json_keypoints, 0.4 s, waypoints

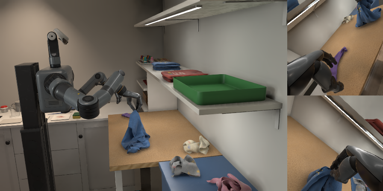R 515 -107 1036, 18 0 -98, 98 -1 18, 0, tips 16 32 123, 23 47 124, 6 48 125, -13 48 120. L 386 375 976, -1 0 -100, -91 42 1, 60, tips 17 -9 123, 27 -85 125, 6 -85 124, -16 -85 121. Base. Camera 350 -1631 1463, 13 97 -22, 99 -15 -4
{"right": {"points": [493.1, -106.9, 1153.9, 505.1, -107.1, 1034.1, 524.8, -107.2, 1037.7], "thumb": [16.2, 31.7, 122.5], "index": [23.5, 46.8, 123.6], "middle": [5.6, 48.5, 124.8], "ring": [-12.6, 47.7, 120.5]}, "left": {"points": [386.5, 375.1, 1095.9, 349.3, 392.2, 976.3, 421.8, 358.5, 975.6], "thumb": [16.6, -8.6, 123.4], "index": [27.0, -85.0, 124.7], "middle": [5.6, -85.1, 124.5], "ring": [-16.0, -84.7, 121.1]}, "base": [0.0, 0.0, 0.000]}

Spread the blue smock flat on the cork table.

{"right": {"points": [504.5, -54.5, 1105.2, 510.2, -54.3, 984.9, 530.1, -53.8, 987.5], "thumb": [20.0, 60.6, 110.7], "index": [22.5, 30.2, 114.9], "middle": [5.6, 38.3, 119.1], "ring": [-12.1, 47.7, 120.4]}, "left": {"points": [379.2, 382.3, 1092.4, 341.4, 398.5, 972.8, 415.1, 366.5, 972.1], "thumb": [16.6, -8.3, 123.4], "index": [27.1, -85.2, 124.7], "middle": [5.6, -85.3, 124.5], "ring": [-16.1, -84.9, 121.1]}, "base": [0.1, 0.0, 0.000]}
